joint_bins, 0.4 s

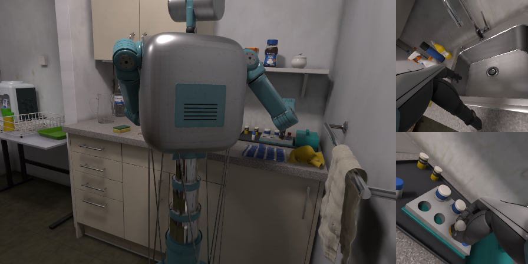R joints -19 35 46 94 37 -64 4, 282 -650 355, 0 0 -100, 79 -61 0, 21, tips 15 27 124, 22 63 126, 4 63 125. L joints 33 -3 -55 106 -7 -105 53, 408 -39 436, 0 0 -100, -100 0 0, 96, tips 15 12 123, 21 -106 124, 4 -106 125. Torso joints 463. Base. Camera -947 229 706, 93 -27 -25, -26 -96 5

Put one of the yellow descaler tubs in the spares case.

128 128 127 127 128 129 128 16 129 129 128 128 128 128 128 128 128 128 128 128 128 128 128 128 255 128 128 128 128 128 128 128 128 128 128 128 128 128
